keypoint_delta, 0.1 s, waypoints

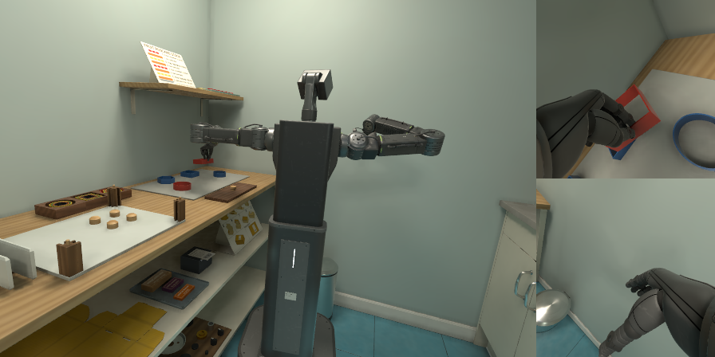R 519 179 1529, 0 100 0, 18 0 98, 81, tips 13 -10 103, 18 89 104, 3 90 105, -11 90 102, -24 88 86. L -357 287 1752, -2 100 2, 79 3 -61, 0, tips 12 -36 104, 21 -44 105, 5 -45 105, -8 -35 48, -18 -34 43. Base. Camera 406, 1 22 98, 100 -6 0

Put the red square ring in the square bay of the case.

R501501501500499500500499500 L506481454501501496503501499t505469481i495517491m499516490r500500501l500500500 B500500500
